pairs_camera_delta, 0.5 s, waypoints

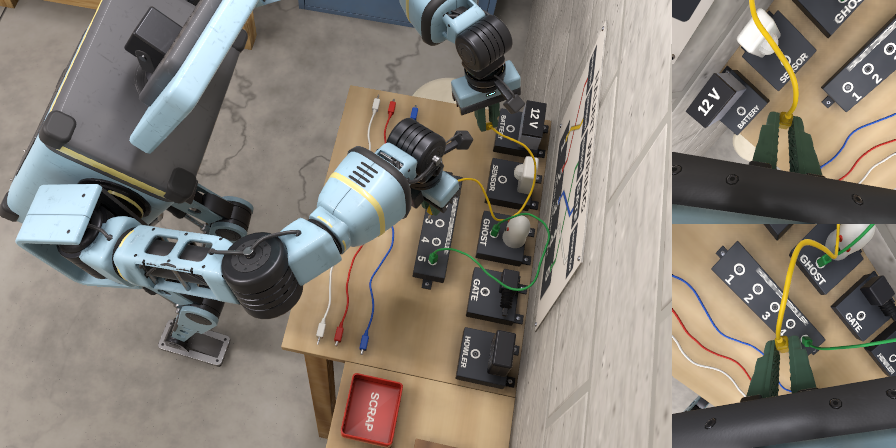R 169 -34 1415, 22 40 89, 72 54 -43, 12. L 281 -189 1488, 19 51 84, -94 33 1, 12. Base. Camera 1412, -2 -43 -90

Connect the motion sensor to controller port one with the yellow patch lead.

R: position x=+38 y=-64 z=+77 rotation rx=+19.5 ry=+16.6 rz=+1.6 grip=-12 | L: position x=+40 y=+60 z=+18 rotation rx=-23.8 ry=+0.4 rz=-9.8 grip=-12 | base forward=+0 left=+0 turn_left=+0.0
